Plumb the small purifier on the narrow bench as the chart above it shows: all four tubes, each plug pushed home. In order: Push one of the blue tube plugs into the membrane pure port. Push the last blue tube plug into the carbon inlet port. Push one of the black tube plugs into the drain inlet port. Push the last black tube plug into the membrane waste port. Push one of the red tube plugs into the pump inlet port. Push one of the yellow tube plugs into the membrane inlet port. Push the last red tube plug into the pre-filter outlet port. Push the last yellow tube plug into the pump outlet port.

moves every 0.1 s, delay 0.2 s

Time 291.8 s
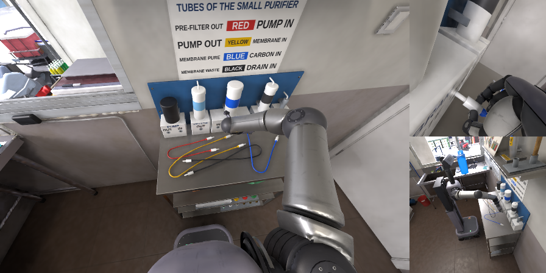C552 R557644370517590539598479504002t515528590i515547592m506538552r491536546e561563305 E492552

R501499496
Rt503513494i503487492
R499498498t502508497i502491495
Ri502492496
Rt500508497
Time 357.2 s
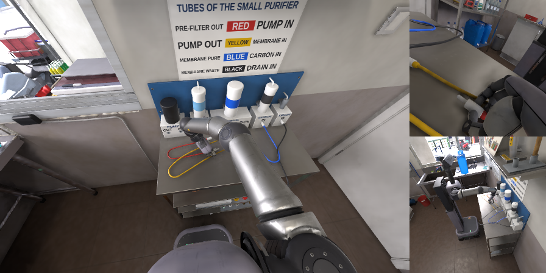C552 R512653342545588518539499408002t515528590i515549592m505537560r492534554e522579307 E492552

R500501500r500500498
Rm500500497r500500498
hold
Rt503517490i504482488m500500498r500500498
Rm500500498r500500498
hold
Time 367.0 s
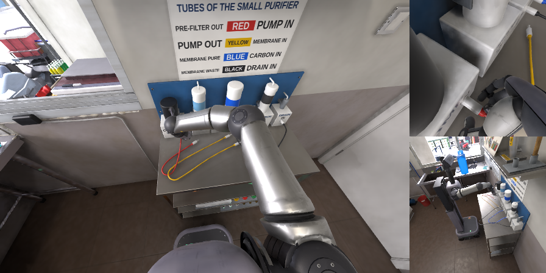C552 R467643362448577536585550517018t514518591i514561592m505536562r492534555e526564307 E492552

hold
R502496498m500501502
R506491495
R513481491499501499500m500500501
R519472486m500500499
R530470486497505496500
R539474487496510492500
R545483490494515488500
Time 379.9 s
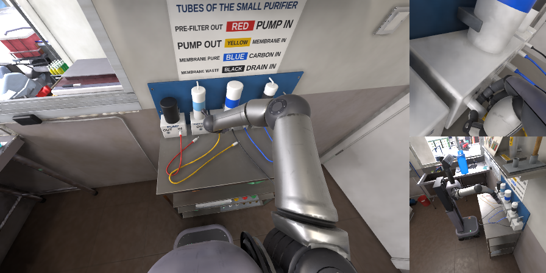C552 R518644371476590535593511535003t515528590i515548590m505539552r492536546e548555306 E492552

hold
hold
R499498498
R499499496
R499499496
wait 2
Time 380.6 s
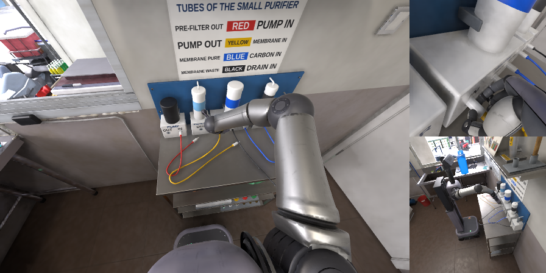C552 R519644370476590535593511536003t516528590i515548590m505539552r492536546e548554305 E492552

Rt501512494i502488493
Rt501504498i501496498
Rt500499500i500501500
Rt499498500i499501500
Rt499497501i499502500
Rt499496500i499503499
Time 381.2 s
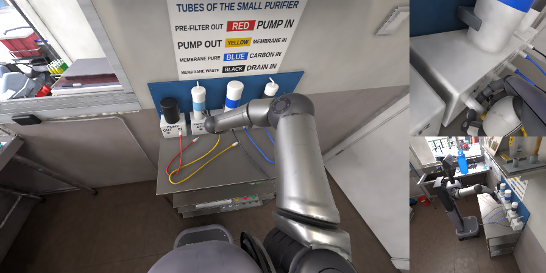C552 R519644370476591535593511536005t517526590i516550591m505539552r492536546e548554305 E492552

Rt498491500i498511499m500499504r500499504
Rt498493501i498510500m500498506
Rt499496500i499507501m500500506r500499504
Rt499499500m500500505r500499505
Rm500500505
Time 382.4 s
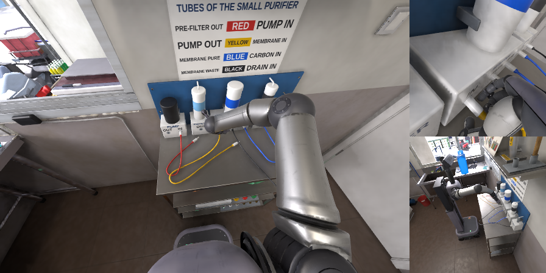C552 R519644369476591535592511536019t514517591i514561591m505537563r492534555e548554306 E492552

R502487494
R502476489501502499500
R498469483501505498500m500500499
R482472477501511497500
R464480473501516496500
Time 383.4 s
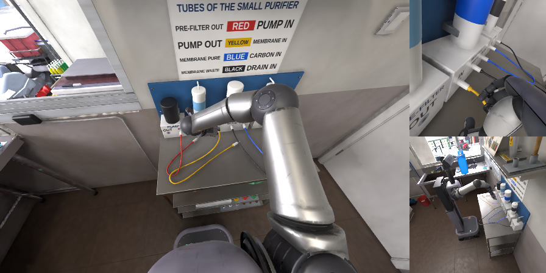C552 R503633356492590543599504510019t514517591i514561591m505537563r492534555e536548304 E492552

R461523493504516498500
R477523499504511499500
R489518503
R498510503501502500500
hold
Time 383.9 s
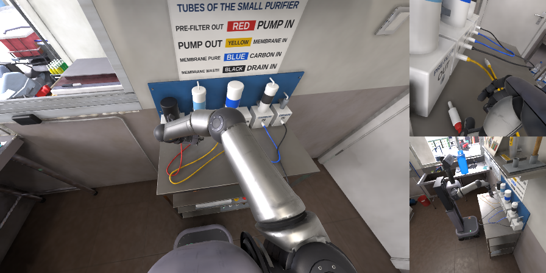C552 R486642353507587548599500485019t514517591i514561591m505537563r492534555e512564303 E492552

R500500500
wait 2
R500504502
R501510504
R501517508
R501520509
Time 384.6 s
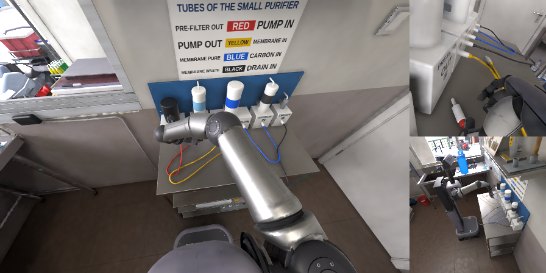C552 R486644354507587548599500484019t514517591i514561591m505537563r492534555e511567304 E492552

R501519509
R502515508
R501510506
R501506503
R500503501
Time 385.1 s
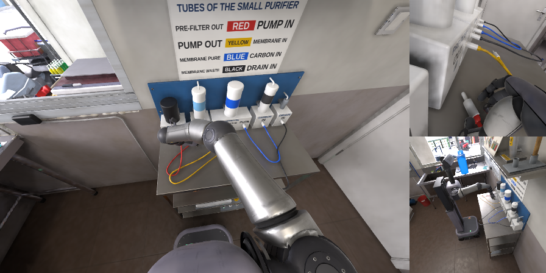C552 R487652358507588548599500484019t514517591i514561591m505537563r492534555e510575303 E492552

hold
hold
hold
Rt500505500i500495500
R500501500
hold
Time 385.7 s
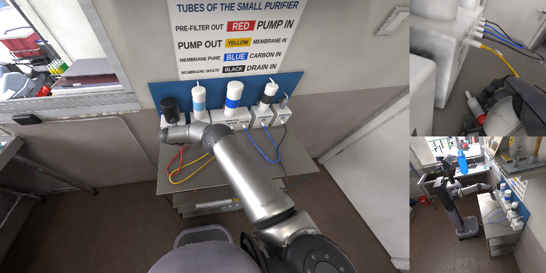C552 R487653359507587548599500484019t514517590i514561591m505537563r492534555e509576303 E492552

R500501499i500495500
R500501499t500502500
Rt500502500i501495500
Rt500503500i501495500
Rt500503500
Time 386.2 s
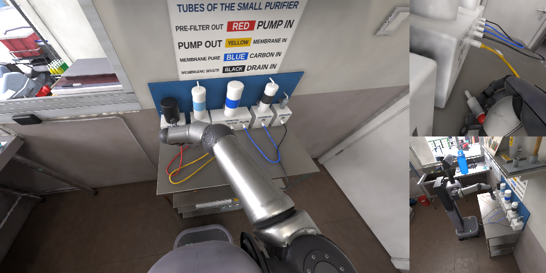C552 R487653359507587548599500484010t515523590i515554591m505537562r492534555e509576303 E492552

Rt499500500i499500500
R500502499t500506498i501495497m500500499r500500499
Rt501512494i502489493m501500497r500500498
R500501499t501517492i503485491
Rt501515493m500500497r500500498
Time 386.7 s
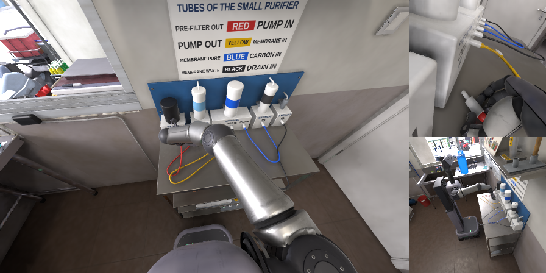C552 R487654359507587548599500484006t515525590i515550591m505537562r492534555e509576303 E492552

Rt501516493i503486492m500500497r500500498
Rr500500498
Ri503485492m500500497r500500498
Rr500500498
hold
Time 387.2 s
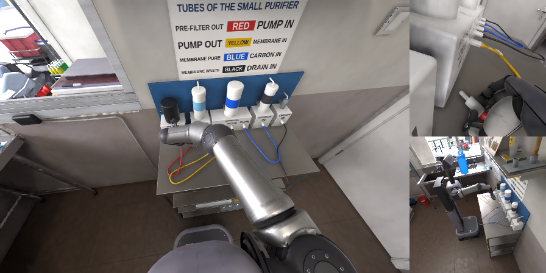C552 R487654359507587548599500484002t515528589i515549590m505537557r492534552e509576303 E492552

Rm500500498r500500498
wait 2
Rm500501498r500501499
R500498499
R500494499
R500487498500499500500t502514493i503487491r500501499
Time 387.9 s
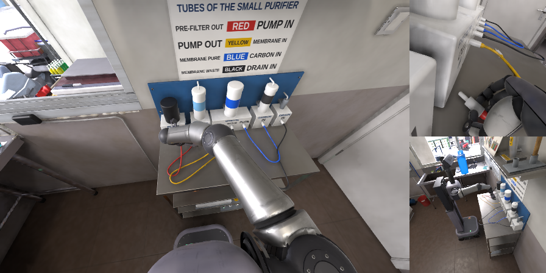C552 R487653359507587548599500484003t514528589i515548591m505538553r492534548e509576303 E492552

R501478498500498500500t502509496i502490494
R505470498499495501500t502505498i501494497r500501499
R511463497498492503500
R517466495497487504500t501507497i501493496
R523477493497484506500t501510496i502491495
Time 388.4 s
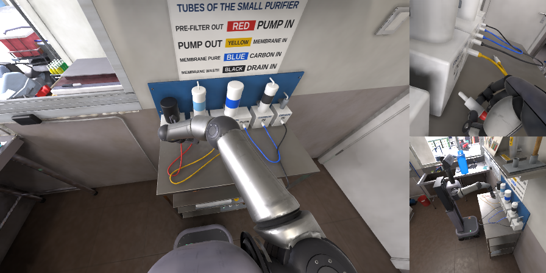C552 R488644358504588547599501490004t515527590i515549591m505538552r492536547e514566304 E492552

R523493495497483506500t501512495i502490494
R519508502497486505500t502513494i503488493
R511515508498490504500t502514493i503487492
R505515510499494502500t501510495i502490494r500501499
R501510507t500506498i501494497
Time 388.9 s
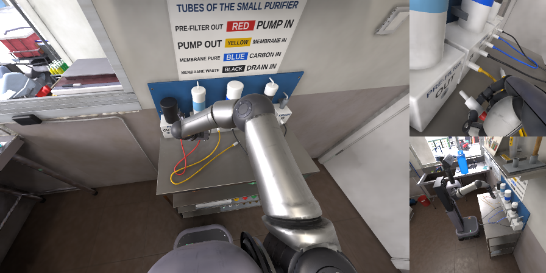C552 R496640357488589543599509510003t515527589i515549591m505538552r492536547e527555306 E492552

Rt501506498
hold
R500500499
hold
hold
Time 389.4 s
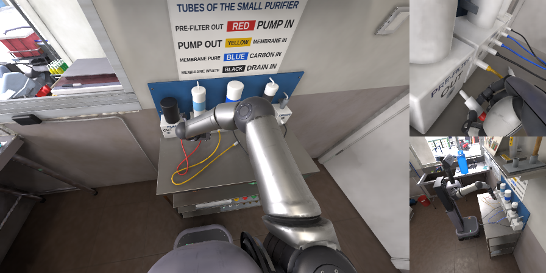C552 R497644360485589542599510514004t515526590i515549591m505538552r492537546e529557306 E492552

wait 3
R499499500500498500500
R499499501499496500500
R499499501498492499500
R499499501497489499500
R499499501496488499500
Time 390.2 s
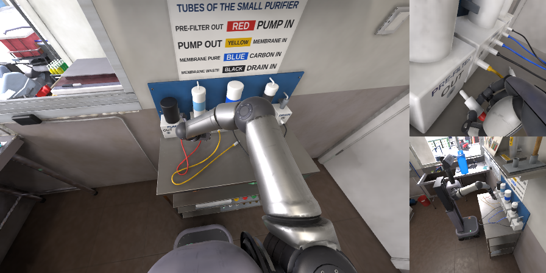C552 R496644360484590541598510516004t515526590i515549591m505538552r492537546e529557307 E492552

R499499502496489500500
R499499501497492500500
R499499500499494500500
R499499500
R500499500500499500500
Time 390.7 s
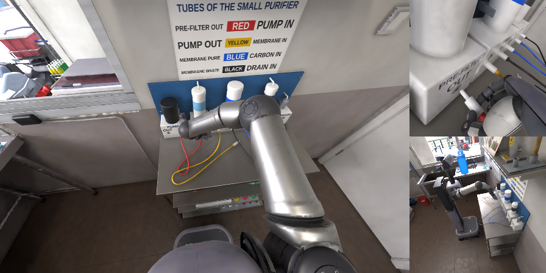C552 R496644361479592533595511531004t516526590i515549591m505538552r492537546e532556306 E492552

hold
hold
hold
hold
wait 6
R498500500
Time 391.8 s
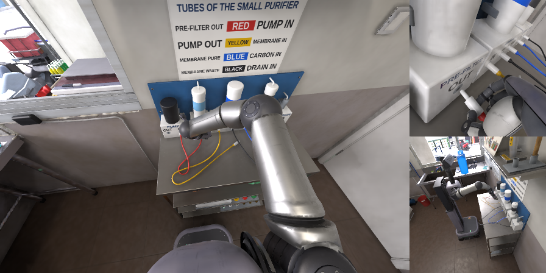C552 R496644361478592533594511532004t516526590i515549591m505538552r492537546e532556307 E492552

R498500502
R498500504
R498499505
R499499504
R499499503
hold
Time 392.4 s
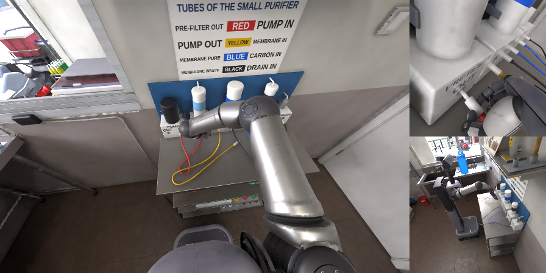C552 R495645363478592533594511532004t516526590i515549591m505538552r492537546e531557307 E492552

hold
Rt500508496i502493496r500500501
Ri501494497
Rt500509496i501492496
Rt500511495i501490494
R499499500500499500500t501509496i502492495r500500499
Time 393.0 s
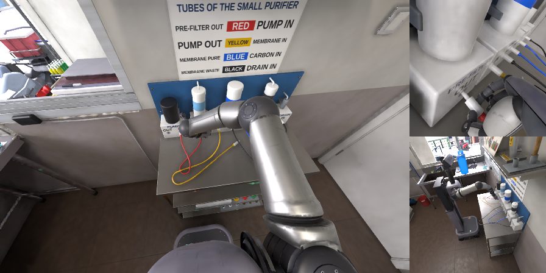C552 R495645363478592533594511532004t515527590i516549591m505538552r492537547e531557307 E492552

R500499502500494500500t500507497i501494497
R501498505500490500500t500508497i501493497
R501497508t501510496i502491496
R500497510t501511495i502489494r500500501
R499498510500501500500t502513493i503488492
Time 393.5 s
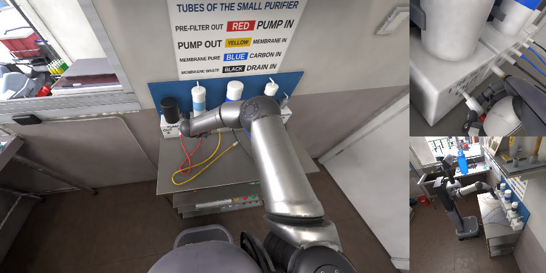C552 R495645364477592532592511537004t515527590i515549591m505538552r492537546e532557307 E492552

R497498508t502515492i503486491
R497498508501502500500t502516491i503485490
R496498508501502500500i503485491
R496498509501502500500t503515492
R495498509
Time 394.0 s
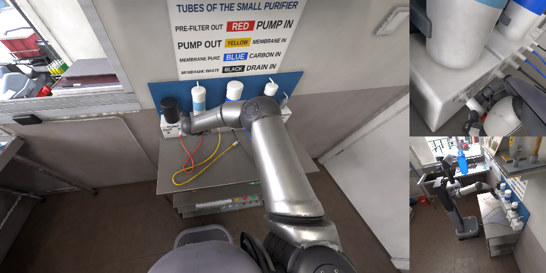C552 R495644366476592531592511539003t514527589i515549591m505538552r492537547e532558308 E492552

R496499508
R498499506500498500500
R499499503500496500500
R500499500500495500500
R500499500
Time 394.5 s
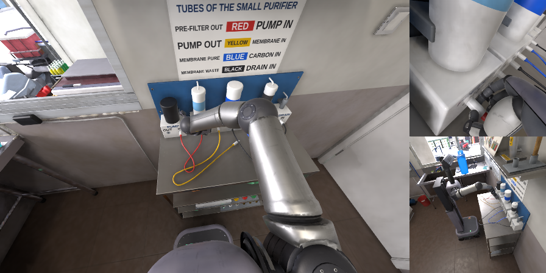C552 R495644368477592532592511537003t514528589i515549591m505538552r492537547e531559308 E492552

R500499500
hold
R499499501500499499500
hold
hold
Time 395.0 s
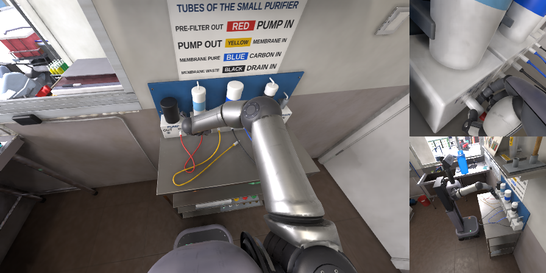C552 R495644367475592531591511541003t515528589i516549591m505538552r492537547e533557307 E492552

R499499498
R500500496
R500500495
hold
hold
hold
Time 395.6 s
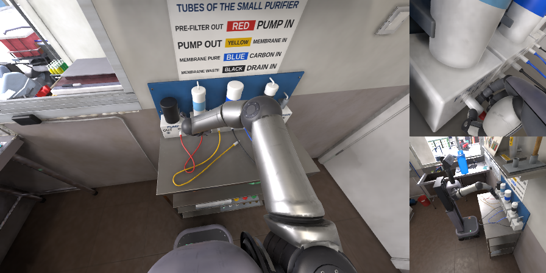C552 R496644366476592531591510541003t517528589i516549591m505538552r492537547e533557306 E492552

R500498498
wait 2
R499499498
Rt500509496i502490494
R499499497t500502499i500498499
R499499497t500499500i499501500
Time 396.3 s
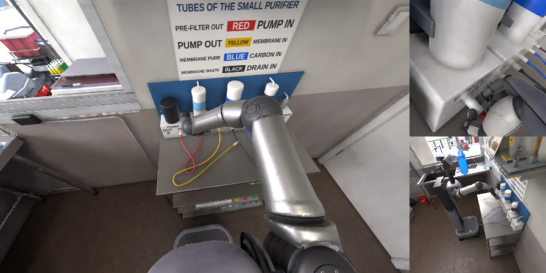C552 R496644366476592531591510541003t517528589i517549591m505538552r492537547e533557307 E492552

Rt499498500i497502499
Rt499496501i499502499
Rt499494500i499506499m500500502r500499501
Rt498494501i499508500m500499505r500499504
Rt498497500i498506500r500499504
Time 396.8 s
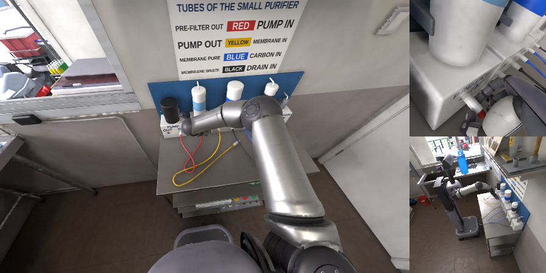C552 R495644365476592531591510541008t517524590i516552591m505538552r492537547e533557307 E492552

Rm500500505r500499505
Ri499500500m500500505r500499504
Rt499500500r500499504
Rm500499503
R500500499
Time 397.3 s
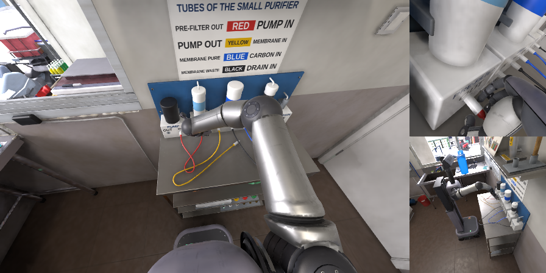C552 R495644365476592531591510541015t515520590i514559591m505537561r492535554e533557307 E492552

Rm500500501r500499501
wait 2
R500497498
R501491496500501500500
R504483493500502500500
R508473490499504499500
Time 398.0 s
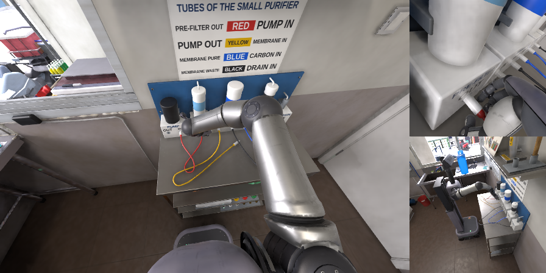C552 R496644365476592531591510541015t514520590i514558591m505537562r492533556e533557307 E492552

R513469486498508499500
R517473485497514498500
R520482485496519497500
R521490487496522496500
R521494488497523495500
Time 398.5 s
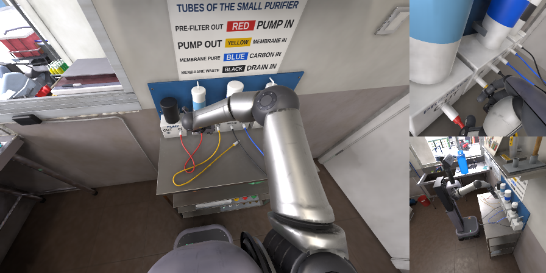C552 R501634360481593531595510530015t514520590i514558591m505537562r492533556e537549305 E492552

R521496489498524495500
R520498489499524495500
R520500489499524496500
R520501489500523496500
R520502489501523496500
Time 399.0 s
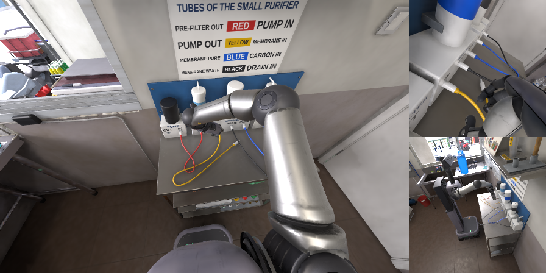C552 R512632355500595531600503491015t514520590i514558591m505537562r492533556e537549305 E492552

R521502490502523495500
R521502490503523495500
R521503491504523496500
R521505491504523496500
R521507492505523496500
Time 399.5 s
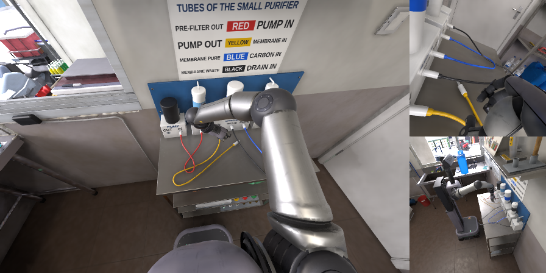C552 R522633351517593532590498457015t514520590i514558591m505537562r492533556e537551305 E492552

R522509493505523496500
R522512495506521496500
R522516497506519496500
R519518499506516496500
R515517501504512497500
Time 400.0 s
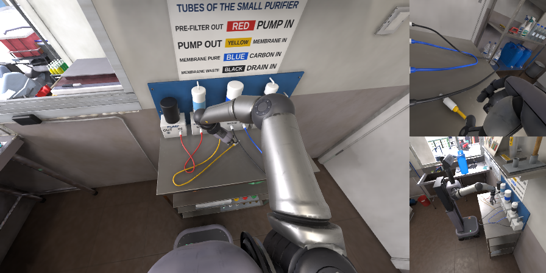C552 R532638348533589531571498430015t514520590i514558591m505537562r492533556e539556307 E492552

R509513502503507499500
hold
hold
hold
R502504501
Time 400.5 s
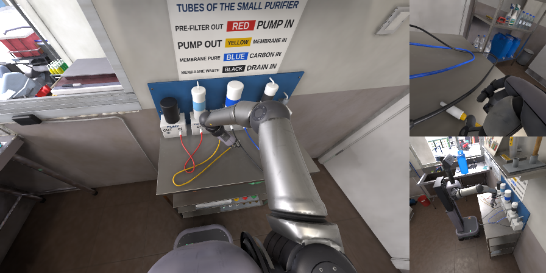C552 R536643349538587530562500422015t514520590i514558591m505537562r492533556e540561308 E492552

R505509503
R508516505
R509519505500501500500
R508518505
R507515504
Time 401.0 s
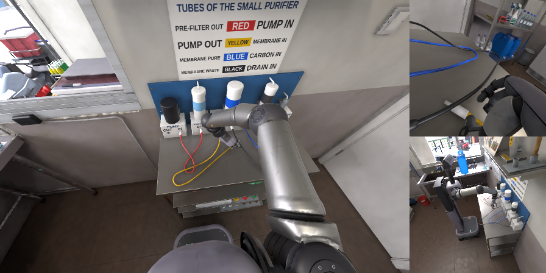C552 R539648351538587530562500422015t514520590i514558591m505537562r492533556e540565309 E492552

R504510503
R503507501
hold
hold
hold
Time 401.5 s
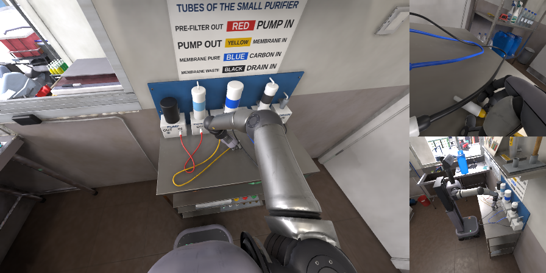C552 R541653352538588530562500421015t514520590i514558591m505537562r492533556e539569309 E492552

hold
R499499500
R499500500
hold
R499501499
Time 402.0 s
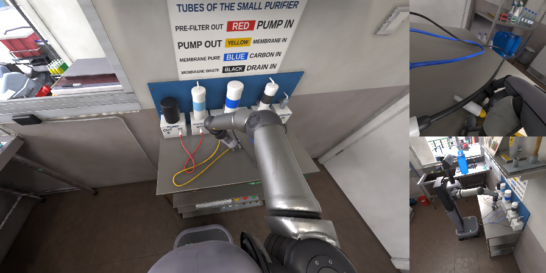C552 R541653352538587530562500421015t514520590i514558591m505537562r492533556e539569309 E492552

R500501499
R500501499
hold
Rm500500501
Rr500501500
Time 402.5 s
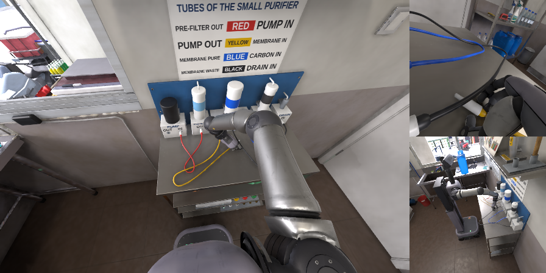C552 R541653352538588530562500421015t514520590i514558591m505537562r492533556e539570309 E492552

hold
Rt500504500i500496500
Rt500505500
Ri500496500
Ri500495500
Rt500502500
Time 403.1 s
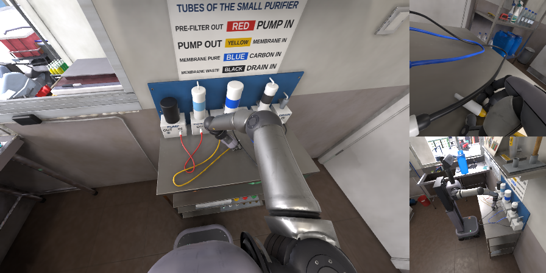C552 R541653352538588530562500421011t514522590i514556591m505537562r492534556e539570309 E492552

Ri500495500
Rt500502500i500495500
Rt500503500
Rt500502499i500497499
R500501500t501509496i502491495m500500499r500500498
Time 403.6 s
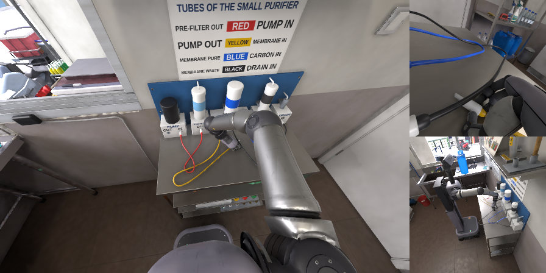C552 R541653352538588530562500421005t514526591i515550592m505537562r492534556e539570309 E492552

Rt502516491i503484490m500500497
Rt503518490i504483489r500500498
Rm500500497r500500498
Rm500500497r500500498
R499501499r500500498
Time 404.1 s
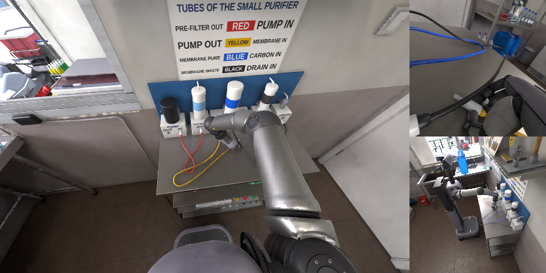C552 R541653352538588530562500421002t515528589i516548591m505537559r492534554e539570309 E492552

Rm500500497r500500498
hold
Ri504483489m500500498r500500498
hold
Rt502518490m500501498r500500498
hold
Rr500501498
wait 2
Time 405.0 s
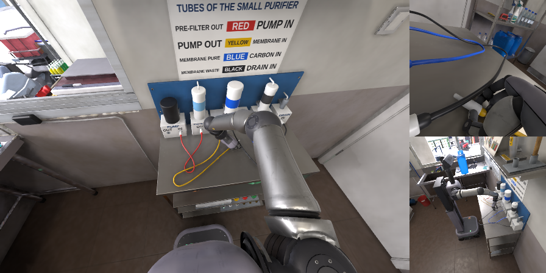C552 R541653352538587530562500421002t515528590i515548591m506538553r492535548e539570309 E492552

R496501496
R491501493
R483500486
R478496482500499500500
R479480485499496502500
R483462491499493505500
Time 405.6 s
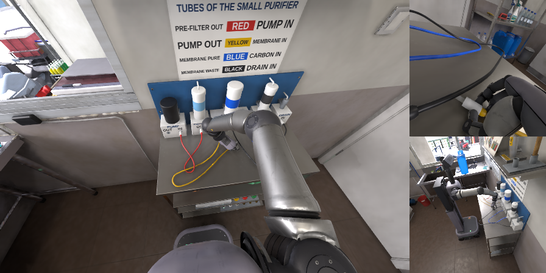C552 R537653349538587530562500422002t515528590i515548591m506538553r492535547e538569309 E492552

R478454494498489509500
R469460493497486511500
R457473492497484512500
R450484492498483512500
R446492491499483512500
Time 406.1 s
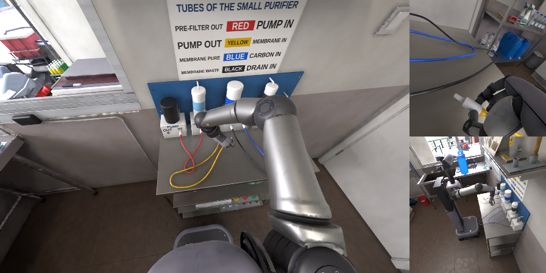C552 R527639346524592532573505431002t514528590i515548591m506538553r492535547e540556307 E492552

R445496491500483512500
R445498491501483513500
R445499491502483513500
R445499491502483512500
R445499490503483512500
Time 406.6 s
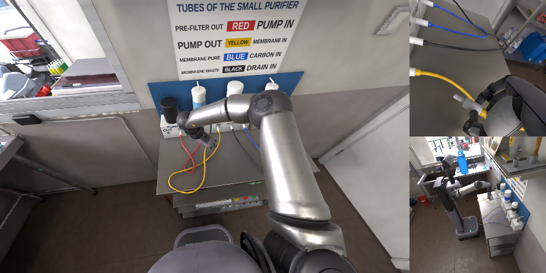C552 R500636342495594535586522454002t514528590i515548591m506538553r492535547e535552305 E492552

R446499490504483512500
R446499490505483512500
R446499491506483512500
R445500492507484512500
R445501494508484512500
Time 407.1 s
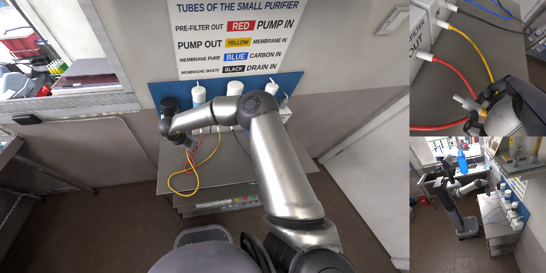C552 R478636339472589536590537477002t514528590i515548591m506538553r492535547e528552305 E492552

R447504499508485512500
R456509512508486511500
R466516526508488510500
R482519534506491508500
R494518535504495505500
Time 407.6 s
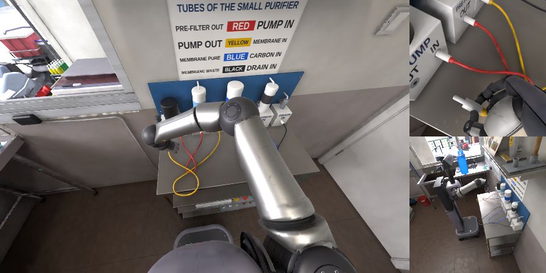C552 R455638340449578536584554503002t514528590i515548591m506538553r492535547e519555304 E492552

R502513527502497503500
R504509518
R503504509
hold
hold
